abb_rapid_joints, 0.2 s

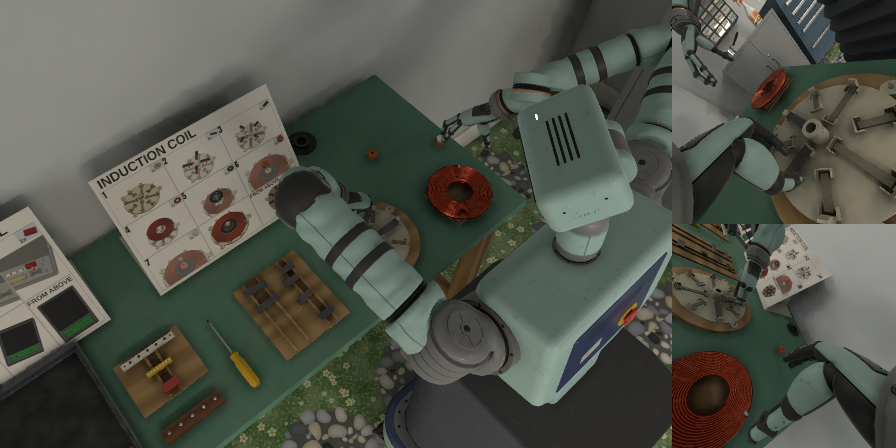R joints 98 95 -102 134 -126 39 -150, 434 -239 910, 0 0 -100, 82 57 0, 81, tips 13 -10 103, 20 89 104, 5 90 105. L joints 113 32 -136 86 7 34 59, 484 41 797, 0 0 -100, 20 98 0, 14, tips 13 -20 104, 13 -59 105, 5 -36 58. Torso joints 203. Base. Camera -51 561 1960, 41 -35 -84, -65 -76 0
T_ROB_R: MoveAbsJ [98.3,94.9,-102.4,133.7,-125.5,38.8,-150.3], vmax, fine, tool0;
T_ROB_R: g_MoveTo 80.6;
T_ROB_R: Set_thumb [12.7,-10.4,103.3];
T_ROB_R: Set_index [19.9,88.9,104.3];
T_ROB_R: Set_middle [5.4,89.6,105.3];
T_ROB_L: MoveAbsJ [113.4,32.1,-136.3,86.3,7.0,34.2,58.6], vmax, fine, tool0;
T_ROB_L: g_MoveTo 14.4;
T_ROB_L: Set_thumb [12.6,-20.5,104.0];
T_ROB_L: Set_index [12.7,-58.6,104.9];
T_ROB_L: Set_middle [5.3,-36.4,57.7];
Set_torso [202.6];
Set_base [0.0,0.0,0.0];

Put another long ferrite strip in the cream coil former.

T_ROB_R: MoveAbsJ [98.2,94.7,-102.4,133.7,-125.8,38.8,-150.1], vmax, fine, tool0;
T_ROB_R: Set_thumb [12.6,-10.3,103.3];
T_ROB_R: Set_middle [4.9,89.6,105.3];
T_ROB_L: MoveAbsJ [115.6,38.0,-135.8,92.8,7.5,28.4,64.0], vmax, fine, tool0;
T_ROB_L: g_MoveTo 13.7;
T_ROB_L: Set_thumb [12.7,-20.9,104.0];
T_ROB_L: Set_index [12.4,-58.7,104.9];
T_ROB_L: Set_middle [5.3,-36.4,59.7];
Set_base [0.1,0.2,0.0];
